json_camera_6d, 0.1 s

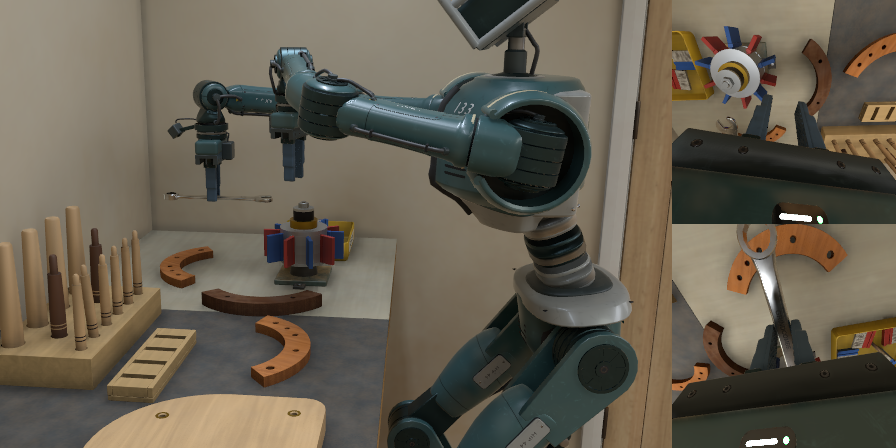R -261 -63 1667, -1 97 25, 8 -25 97, 19. L -82 -99 1519, -1 97 25, -35 23 -91, 30. Base. Camera 1271, 1 -97 -25
{"right": {"position": [-0.261, -0.063, 1.667], "rotation": [-0.997, -0.027, 0.071, 0.075, -0.247, 0.966], "gripper": 0.019}, "left": {"position": [-0.082, -0.099, 1.519], "rotation": [0.936, 0.094, -0.338, -0.351, 0.228, -0.908], "gripper": 0.030}, "base": [0.000, 0.000, 0.000]}

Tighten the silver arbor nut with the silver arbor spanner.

{"right": {"position": [-0.261, -0.064, 1.668], "rotation": [-0.997, -0.026, 0.071, 0.075, -0.246, 0.966], "gripper": 0.000}, "left": {"position": [-0.082, -0.099, 1.519], "rotation": [0.936, 0.093, -0.338, -0.351, 0.227, -0.908], "gripper": 0.030}, "base": [-0.005, 0.020, 0.000]}
